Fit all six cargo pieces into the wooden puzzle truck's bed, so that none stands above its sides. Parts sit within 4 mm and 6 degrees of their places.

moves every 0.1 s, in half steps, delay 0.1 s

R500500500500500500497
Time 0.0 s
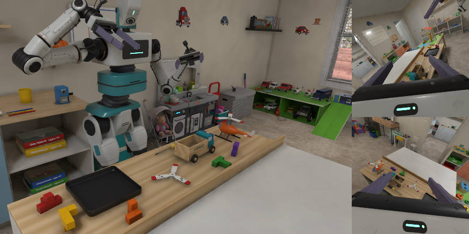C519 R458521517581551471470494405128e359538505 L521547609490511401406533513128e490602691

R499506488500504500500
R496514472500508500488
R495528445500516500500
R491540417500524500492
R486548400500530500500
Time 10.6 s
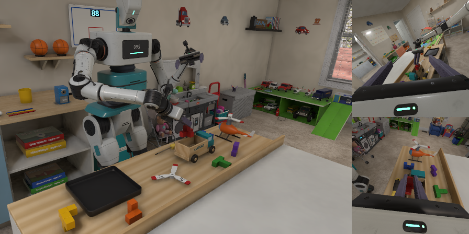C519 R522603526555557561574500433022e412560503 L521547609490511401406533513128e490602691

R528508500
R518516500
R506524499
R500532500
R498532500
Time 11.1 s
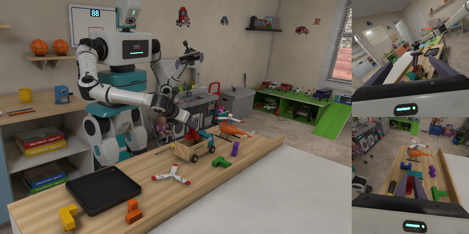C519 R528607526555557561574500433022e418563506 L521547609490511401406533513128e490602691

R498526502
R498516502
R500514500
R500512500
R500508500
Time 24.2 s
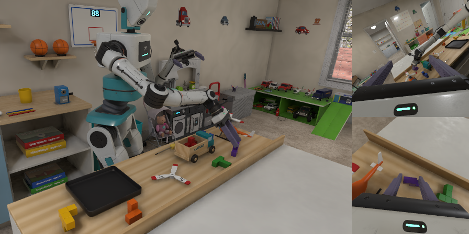C519 R584628531559577475461500408058e485565502 L527547628532511406410533473128e465602690

R500500500500500500460
R500500500500500500460
R500500500500500500460
hold
hold
R500500500500500500460
R500500500500500500490
R500500500500500500490
R500500500500500500490
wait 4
R500482500
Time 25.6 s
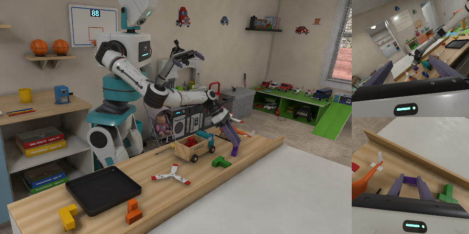C519 R584628531559577475461500408046e485565502 L527547628532511406410533473128e465602690

R496462498
R476438494500504500500
R453424488500510500500
R431420482500514502500
R416424477500516502500
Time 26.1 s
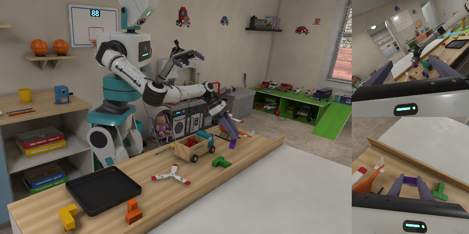C519 R579616530559576474459501409046e484561497 L527547628532511406410533473128e465602690

R404436474500518502500
R394454473500522502500e465482459
R388474470498522502500e463488463
R384488468498522502500e463476461
R386498470500522502500e465464461
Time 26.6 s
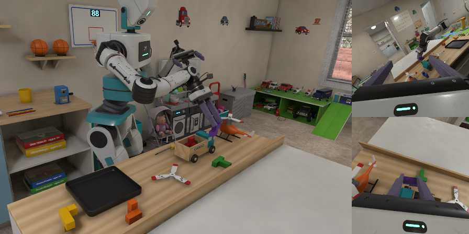C519 R552601523554577465444501417046e474557485 L527547628532511406410533473128e465602689

R398504473500522502500e471464467
R431518482500516502500e483476483
R467528491e491496493
R488520497e496502498
R496508500
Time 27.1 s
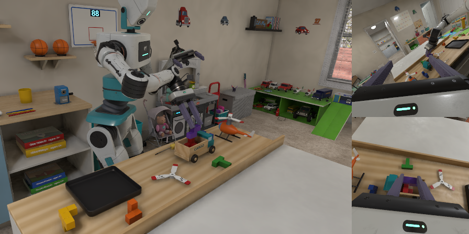C519 R531603517548577457433500426046e467550478 L527547628532511406410533473128e465602689

hold
hold
R500514500
R500526500
R500534500
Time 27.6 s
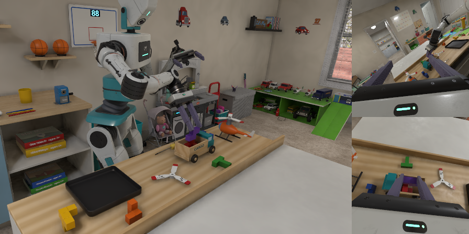C519 R530606517547577457433500426046e467551478 L527547628532511406410533473128e465602690

R500536500
R498530500
R498522502502500500500
R500516500
R500514500
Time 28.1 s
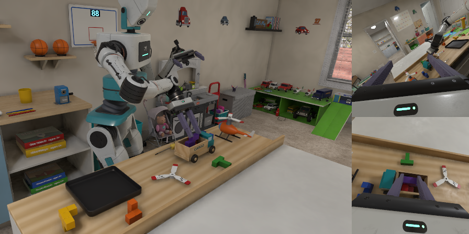C519 R530614517547577457433501426046e466554479 L527547628532511406410533473128e465602690

R500510500
hold
hold
hold
R500510500
R500520502498500500500
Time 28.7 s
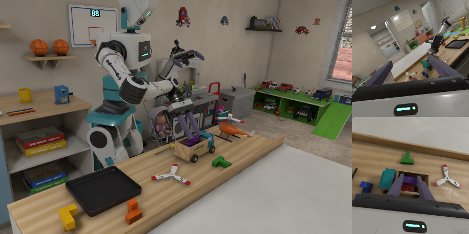C519 R530616517547577458433501426046e466556479 L527547628532511406410533473128e465602690

R500522502
R500516502
R500510500
R500504500500500500510
R500500500500500500508
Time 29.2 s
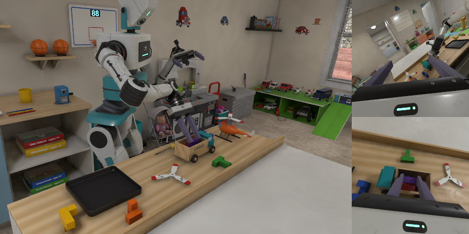C519 R530620518547577457433500426046e466557480 L527547628532511406410533473128e465602690

hold
hold
hold
hold
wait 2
R500482500
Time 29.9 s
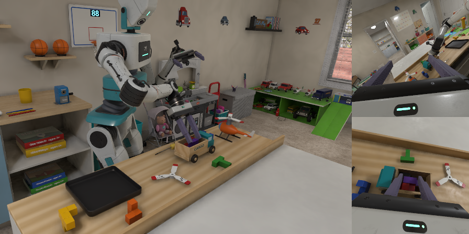C519 R530620518547577457433500426054e466557480 L527547628532511406410533473128e465602690

R498462496500502500500
R488450473498512498500
R475450444496526498503e484472481
R462470410494538496500e470476477
R449494389492548495500
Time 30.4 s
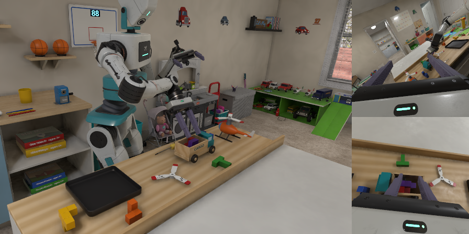C519 R528611512544576452426500433054e465553477 L527547628532511406410533473128e465602689

R440508382490550495500
R436510386490550497504
R433508388492550497500
R433508388492552497500
R433508390494552499500
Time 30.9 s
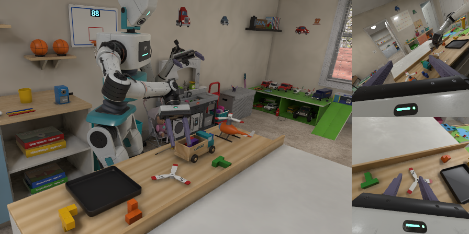C519 R512611481520570432404500472058e451550471 L527547628532511406410533473128e465602690

R437508390498550502500
R437510390500550502500e463476487
R437510392498550500500e473480492
R439508394498550500500e476486494
R439510394500550500500e484492497
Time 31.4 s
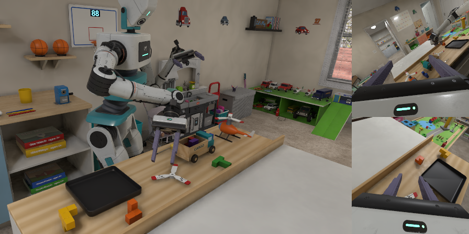C519 R495614451485568428402500521058e441546467 L527547628532511406410533473128e465602690

R439510394500552500500e494492497
R441510397498550500500e502500500
R446510403498546500500
R451514414498542500500
R467522441498528500500
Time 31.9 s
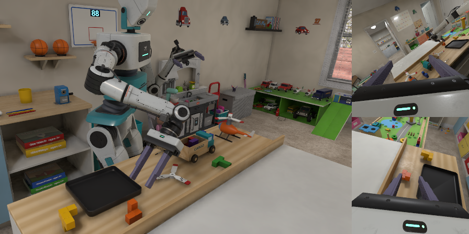C519 R477617420451568445426500567058e441546467 L527547628532511406410533473128e465602690

R486530473498512502500
R497520492
hold
R502500500
hold
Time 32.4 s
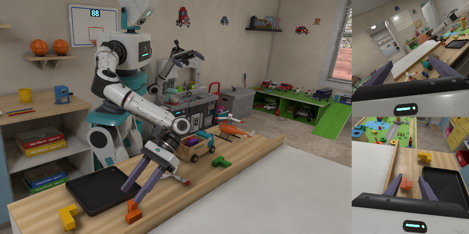C519 R474621414445567450432500574058e444548468 L527547628532511406410533473128e465602690

R502502500500500500476
R498510500500498498500
R498518502500494498500
R498522502
R498522500
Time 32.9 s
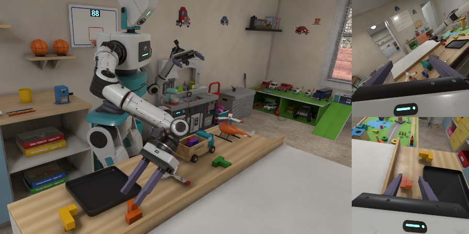C519 R473625414447567448430501572043e443549468 L527547628532511406410533473128e465602690

R500522500
R500520500
R500512500
hold
hold
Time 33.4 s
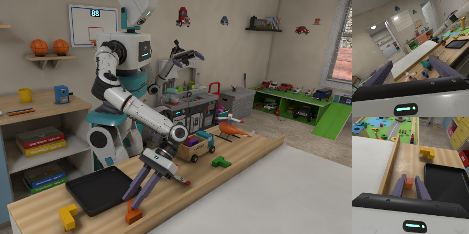C519 R473629414447567448430501572034e444551469 L527547628532511406410533473128e465602690

R500500500500500500466
hold
hold
hold
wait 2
R502480500
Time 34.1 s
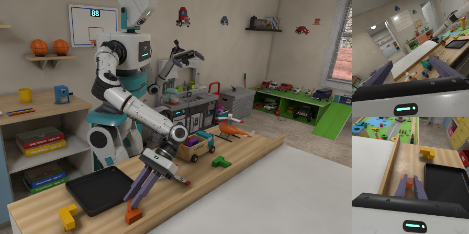C519 R473629414447567448430500572022e445551469 L527547628532511406410533473128e465602690

R502454500
R500424500500498500500
R504410496500494500500
R521432490500482502500
R538466481500470502500
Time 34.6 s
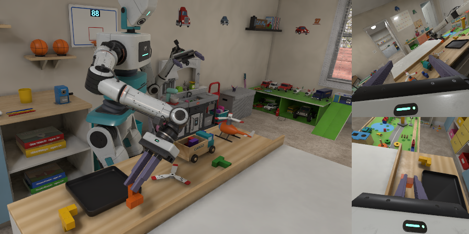C519 R475612413450568446428501569022e440545467 L527547628532511406410533473128e465602690

R548488478500464502500
R548494478500462500500
R548496480500462500500
R548496482500462498500
R550496484500462498500
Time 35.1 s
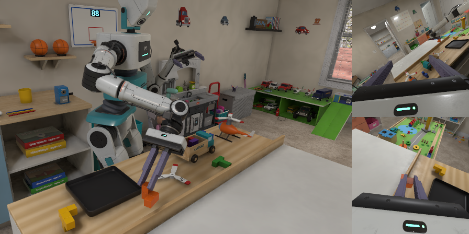C519 R487609408470567432409500541022e437542466 L527547628532511406410533473128e465602690

R551496488500462500500
R551496494500462500500
R552496500498462500500
R554496507500462498500
R553496511500462500500
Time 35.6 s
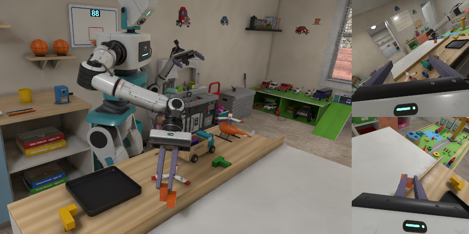C519 R501608406495567426400500506022e434541465 L527547628532511406410533473128e465602690

R553496515500462500500
R554498521500462500500
R554496521500462498500
R554494525500462498500
R550496528500462500500
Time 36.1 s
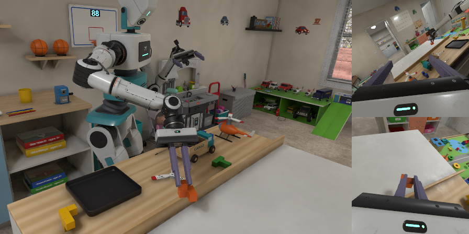C519 R517607412525567430406500467022e430539465 L527547628532511406410533473128e465602690

R547496534500462500500
R545496538500462500500
R542496544500462500500
R540496550500462500500
R538496553502462500500
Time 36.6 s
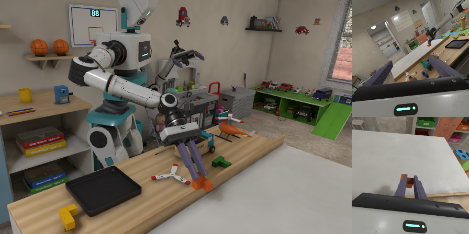C519 R529606423547567443423500436022e426537465 L527547628532511406410533473128e465602690

R537496555502462500500
R535496557500462498500
R531496559500462498500
R527496561500462500500
R523494562500462500500
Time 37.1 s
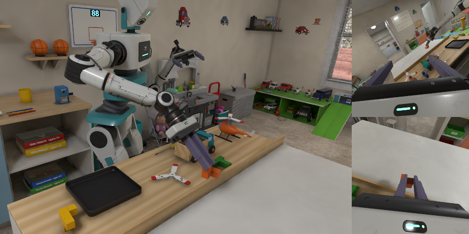C519 R538605437563567461447500415022e424536465 L527547628532511406410533473128e465602690

R518496566500462500500
R512496569500462500500
R508496571500462500500
R504496573502462500500
R500496574502462500500
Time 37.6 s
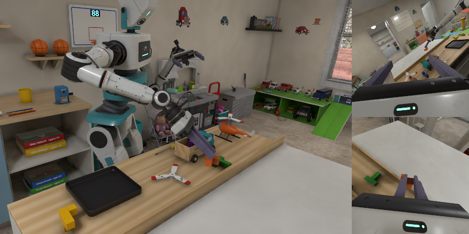C519 R541603458573567488484500401022e421534465 L527547628532511406410533473128e465602690

R498496574500462500500
R496496574500462500500
R490496573500462500500
R484496573500462500500
R478496572500462500500
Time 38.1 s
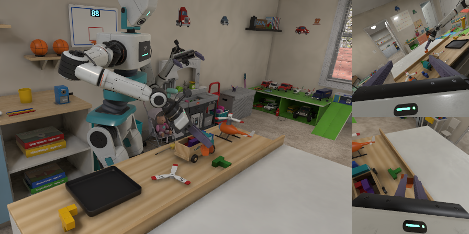C519 R539602476574567511515500401022e419533465 L527547628532511406410533473128e465602690

R472498572500460500500
R468498570500460500500
R464496569500460500500
R460496569500462500500
R458496567500462500500
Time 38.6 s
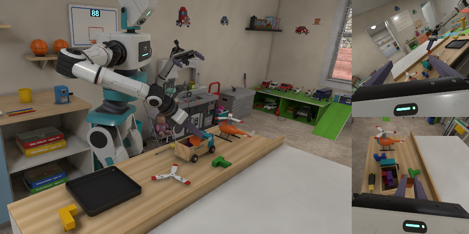C519 R531601495565567536549499413022e417532466 L527547627532511406410533473128e465602690

R458498567500462502500
R463502561500464502500
R474516544500474500500
R486528525500484500500
R493522509
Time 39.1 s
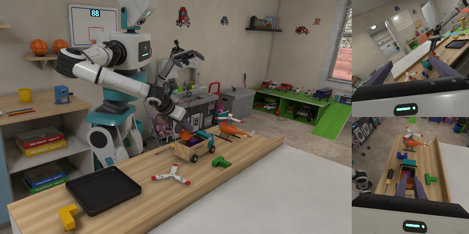C519 R521604510551567554573499432022e417532465 L527547628532511406410533473128e465602690

hold
hold
R500498500
R500500500
R502510500
R502518502
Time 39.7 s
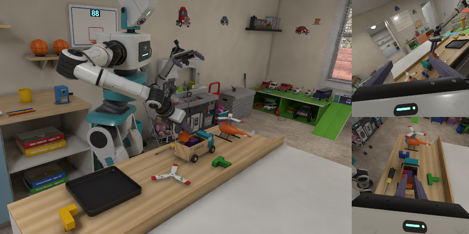C519 R521605510550567554574499432022e417532465 L527547628532511406410533473128e465602690

R502518502
R500516500
R500514500
R500510500
R500506500
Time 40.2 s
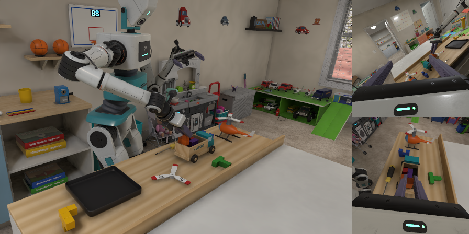C519 R521610511550567554574499432022e419534465 L527547628532511406410533473128e465602690

hold
hold
hold
R500510500
R500522500
R498522500
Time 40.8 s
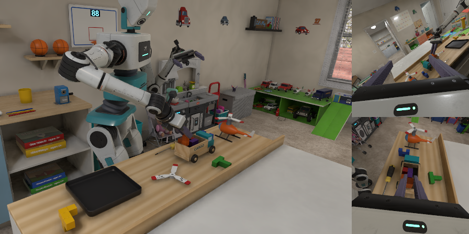C519 R521611511550567554574499432022e420534465 L527547628532511406410533473128e465602690

R498518500
R500514500
R500512500
hold
R500502500
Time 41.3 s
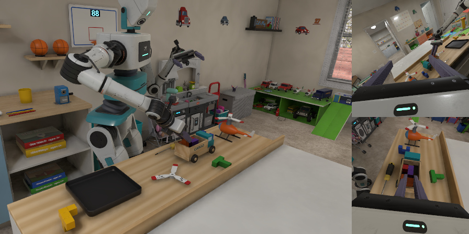C519 R521616511550567554573499432022e421536465 L527547628532511406410533473128e465602690

hold
hold
R500504500
R500508500
hold
hold
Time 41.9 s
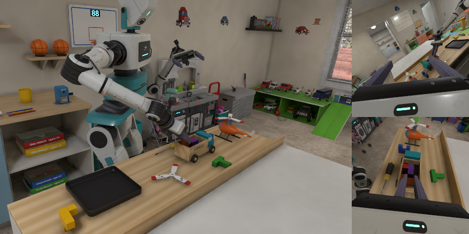C519 R521617511550567554574499432022e422536465 L527547628532511406410533473128e465602690

hold
R498508500
R498516500
R500518500
R500512500
R500506500
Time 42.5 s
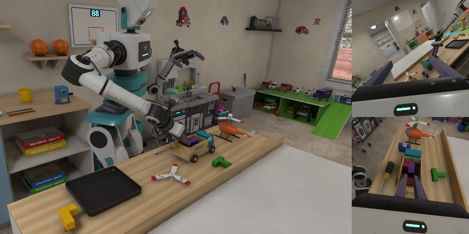C519 R521620511550567554574500432022e422537465 L527547627532511406410533473128e465602690

R500502500500500498510
R500502500500500498508
R500500498500500500500
R500500500
hold
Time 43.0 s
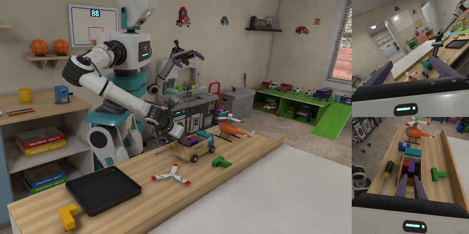C519 R521621510551567554574499432030e423538465 L527547628532511406410533473128e465602690

hold
hold
hold
R500482500
R502462502500500500504
R507444515
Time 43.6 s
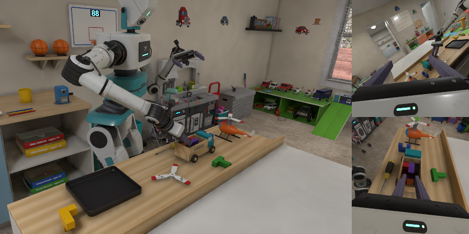C519 R521618511551567554574499432030e422537465 L527547627532511406410533473128e465602690

R515436533498500502515
R529458563498500504500
R541488586498500504521
R546502598498500504500
R546502598498500504504
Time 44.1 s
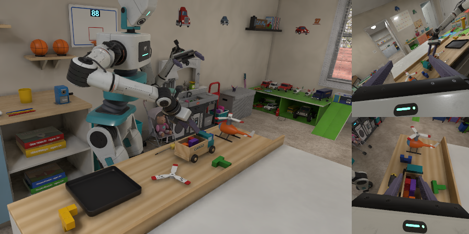C519 R528609526549569553574499432055e426538465 L527547628532511406410533473128e465602690

R546502598498500504500e585534511
R544504596496502504500
R544508596494502503500
R542516594494500505500
R541530586496500506500
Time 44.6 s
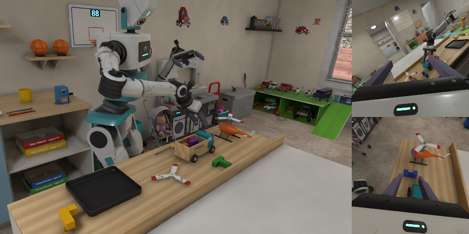C519 R540610553546573550574500433059e450549470 L527547627533511406410533473128e465602690

R536544573496502506500
R520546546496502504500
R508538519
R502522504500500500500
hold
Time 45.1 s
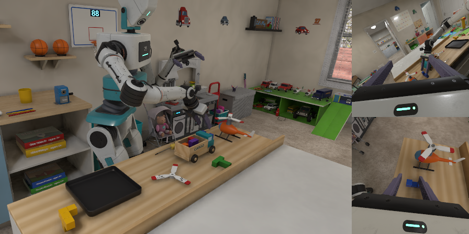C519 R546620566544577547573500432059e466558480 L527547628532511406410533473128e465602690

hold
hold
R500510500500500500475
R500522500
R500524500
R500522500500502500500
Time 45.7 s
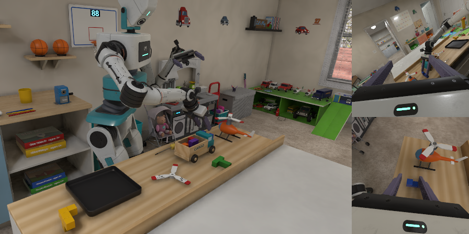C519 R546623567543577547574500432059e466559480 L527547628532511406410533473128e465602690

R500520500
R500518498
R500510498
hold
hold
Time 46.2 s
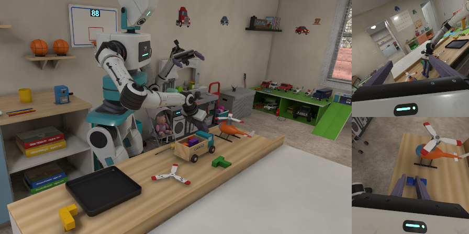C519 R546628566544577547573500432034e466561481 L527547628532511406410533473128e465602690

R500500500500500500466
hold
hold
hold
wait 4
R500482500e502488496
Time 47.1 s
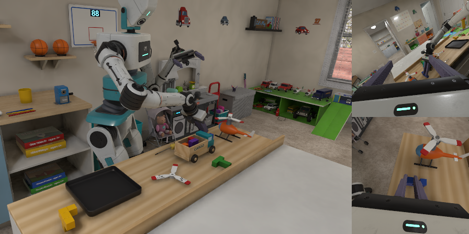C519 R546628566544577547573500432022e466561481 L527547628532511406410533473128e465602690

R500460498500502500500e503474490
R497432486500512500500e493470483
R492410473500524500500
R488400457500536500500
R487408445500546500500
